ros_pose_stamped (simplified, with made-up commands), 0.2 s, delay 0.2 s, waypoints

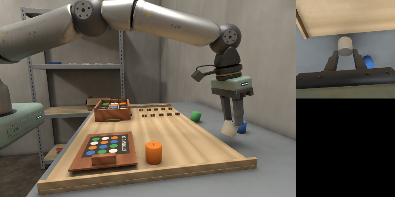R 786 -161 878, 19 -1 -98, 0 100 -1, 37. Base. Camera 472 -553 1013, 16 97 -16, 99 -17 -1
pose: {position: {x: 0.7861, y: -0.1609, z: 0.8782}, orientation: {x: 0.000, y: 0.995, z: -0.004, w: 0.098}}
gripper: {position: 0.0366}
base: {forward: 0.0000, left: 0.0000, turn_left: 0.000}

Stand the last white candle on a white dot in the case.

pose: {position: {x: 0.7437, y: -0.1199, z: 0.9325}, orientation: {x: 0.000, y: 0.995, z: -0.002, w: 0.098}}
gripper: {position: 0.0267}
base: {forward: 0.0000, left: 0.0002, turn_left: 0.000}
